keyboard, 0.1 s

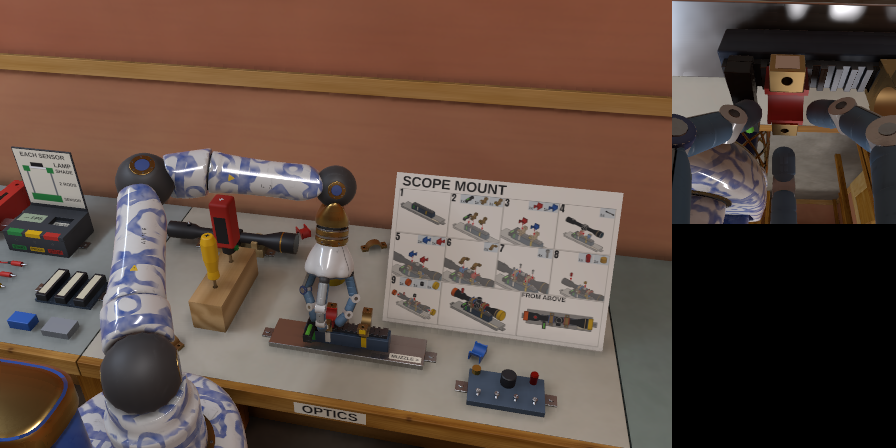R -42 833 884, -10 93 -36, 75 -17 -64, 36, tips 0 -26 146, 23 14 147, -22 13 146. Base. Camera 915, -2 57 82, 100 3 0

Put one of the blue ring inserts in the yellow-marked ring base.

> r4 z2 thumb 0 -1 0 index 1 0 -1
